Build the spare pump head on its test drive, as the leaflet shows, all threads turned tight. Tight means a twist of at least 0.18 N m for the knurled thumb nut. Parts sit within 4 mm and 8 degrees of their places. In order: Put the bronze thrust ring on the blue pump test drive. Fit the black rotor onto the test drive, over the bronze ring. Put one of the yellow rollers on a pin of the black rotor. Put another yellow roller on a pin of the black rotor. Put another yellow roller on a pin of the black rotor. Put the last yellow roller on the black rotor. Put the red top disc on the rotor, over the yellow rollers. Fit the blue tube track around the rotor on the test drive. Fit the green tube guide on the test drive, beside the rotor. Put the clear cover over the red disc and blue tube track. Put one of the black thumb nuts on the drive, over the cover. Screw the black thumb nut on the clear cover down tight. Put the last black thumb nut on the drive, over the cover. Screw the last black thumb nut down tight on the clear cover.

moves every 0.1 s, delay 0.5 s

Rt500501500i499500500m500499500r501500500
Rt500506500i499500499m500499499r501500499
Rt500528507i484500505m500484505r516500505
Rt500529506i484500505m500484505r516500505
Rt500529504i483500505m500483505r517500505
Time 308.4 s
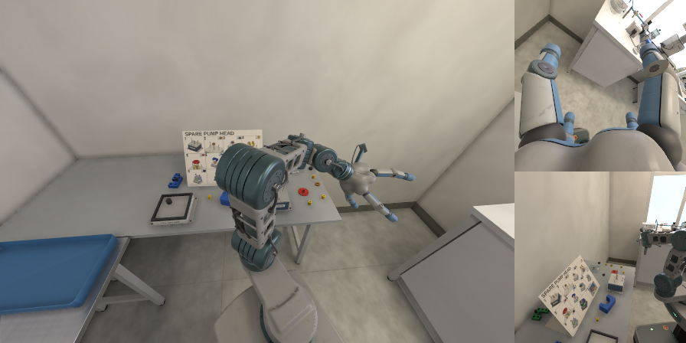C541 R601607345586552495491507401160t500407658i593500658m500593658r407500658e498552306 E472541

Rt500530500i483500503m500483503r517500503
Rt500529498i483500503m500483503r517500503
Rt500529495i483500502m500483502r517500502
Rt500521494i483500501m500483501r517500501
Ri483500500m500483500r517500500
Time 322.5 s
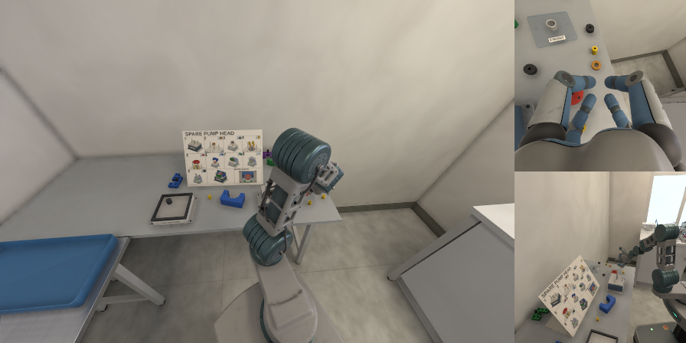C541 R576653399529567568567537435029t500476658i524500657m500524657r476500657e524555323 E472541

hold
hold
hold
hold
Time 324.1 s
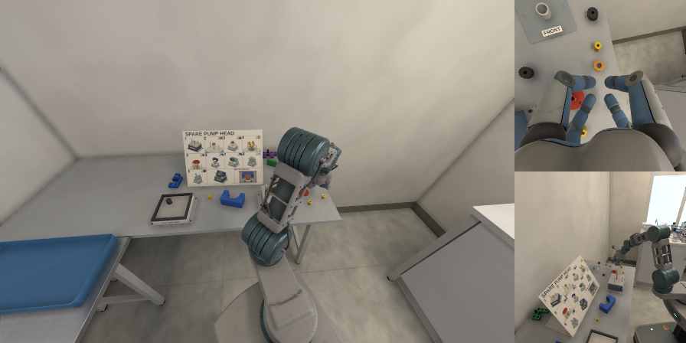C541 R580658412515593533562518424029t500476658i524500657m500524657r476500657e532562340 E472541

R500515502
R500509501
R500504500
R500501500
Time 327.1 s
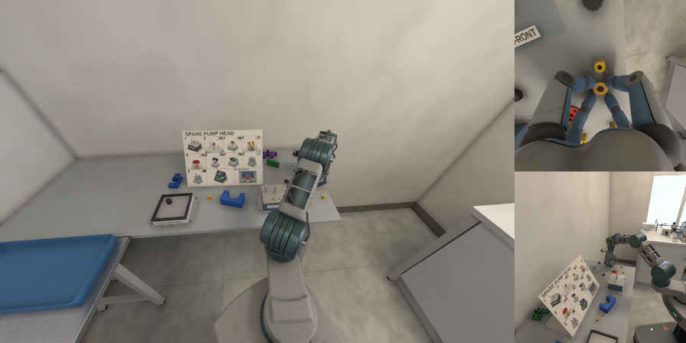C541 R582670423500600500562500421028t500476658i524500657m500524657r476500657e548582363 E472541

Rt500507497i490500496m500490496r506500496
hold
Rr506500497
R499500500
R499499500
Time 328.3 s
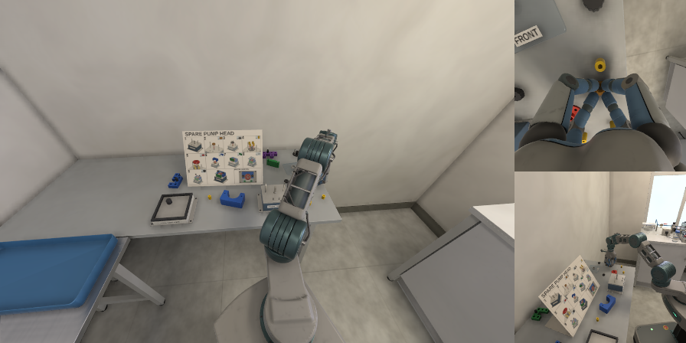C541 R582669423500600500562500421009t500485655i513500655m500514655r485500655e548582363 E472541

Rt500505497i492500495m500491495r508500495
R500499500t500506497i491500495m500490495r509500495
R500494500i490500494m500489494r511500494
R499485500i491500495m500491495r509500495
R497474498t500505497
R489468494
R475466486
R463466480
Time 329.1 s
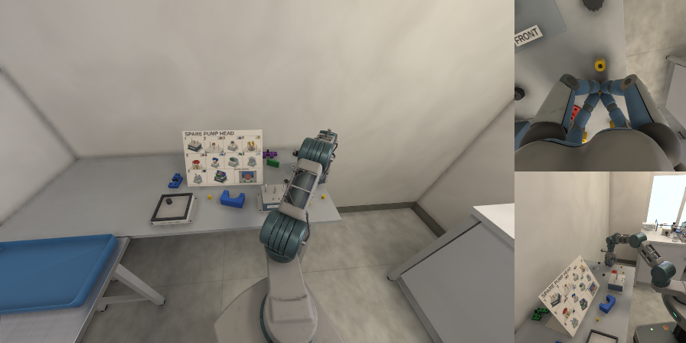C541 R582669422500600500562500421008t500486655i512500655m500513655r486500655e547581363 E472541

R457466477t500506498m500490495r510500495
R456468476t500507496i488500493m500488493r512500493
R456468475t500509496i486500492m500486492r514500492
R455469475t500509495m500485491
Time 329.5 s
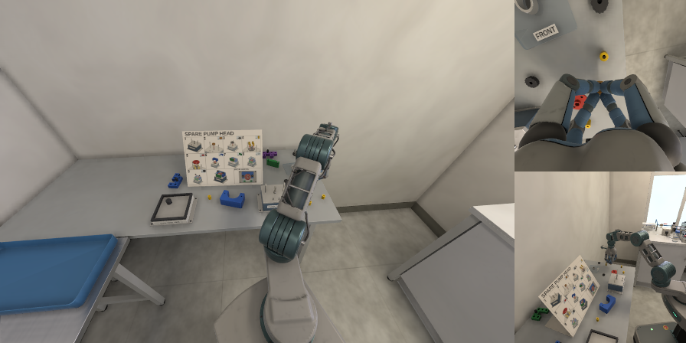C541 R576656419500600500562500421008t500486655i512500655m500513655r486500655e542574358 E472541

R454471475
R452477474
R452483473
R454491474
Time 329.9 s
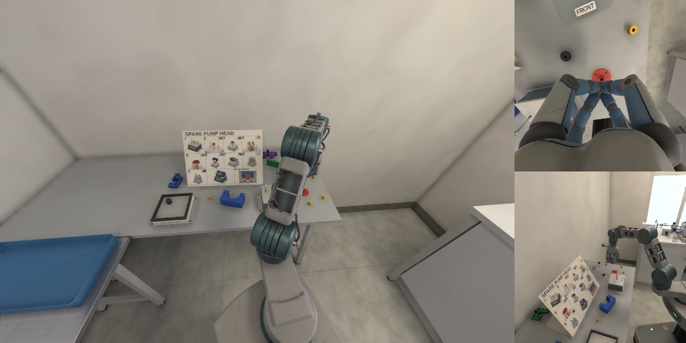C541 R558642409500600501562500421008t500486655i512500655m500513655r486500655e527562345 E472541

R459500478
R468508483
R479514488
R488515493t500505497i491500495m500491495r509500495
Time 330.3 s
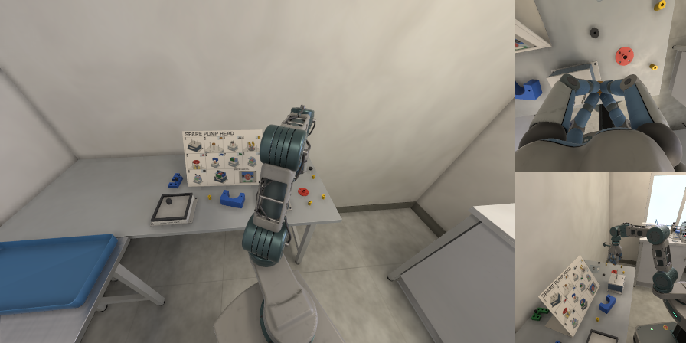C541 R538632398500600501562500421008t500486655i512500655m500513655r486500655e512555331 E472541

R495513498
R499508500
Rt500505498
hold
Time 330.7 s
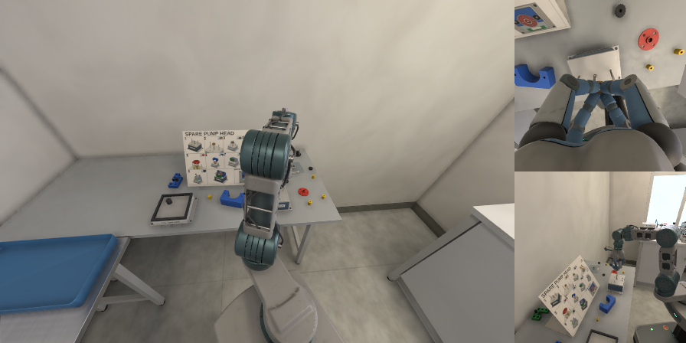C541 R524634391500600500562500421008t500486655i512500655m500513655r486500655e504553323 E472541

R500500500
hold
hold
hold
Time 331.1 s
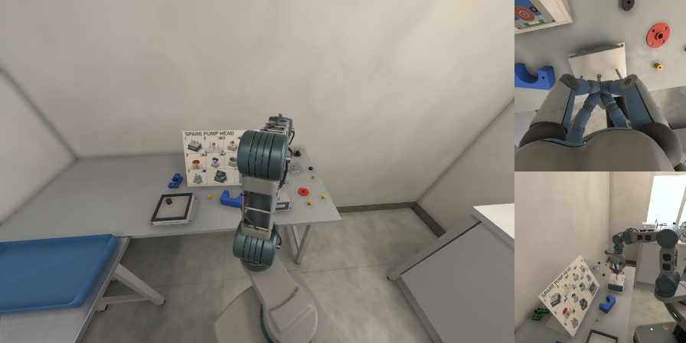C541 R522638390500600500562500421008t500486655i512500655m500513655r486500655e504554323 E472541

hold
R500501500
R500502500
R499504499
R499505499
R500504500
R500502500
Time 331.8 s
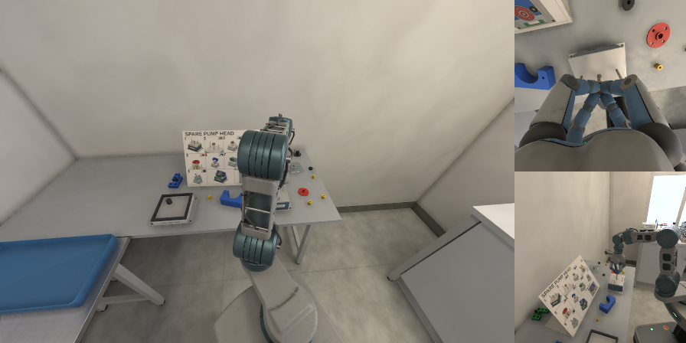C541 R522638390500600500562500421008t500486655i512500655m500513655r486500655e504554323 E472541

R500501500
R500501500
hold
R500501500
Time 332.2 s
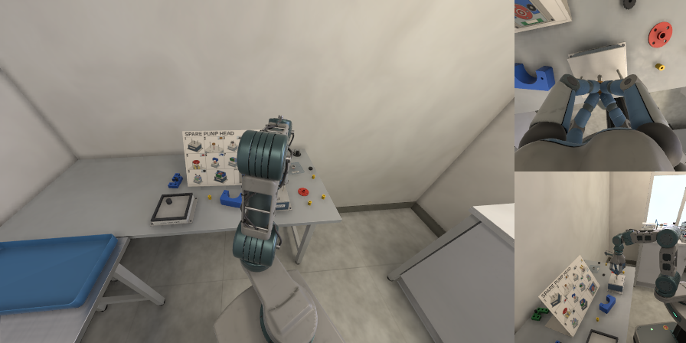C541 R522640390500600500562500421008t500486655i512500655m500513655r486500655e504554323 E472541

R500502500
R500502500
R500502500
R500504500
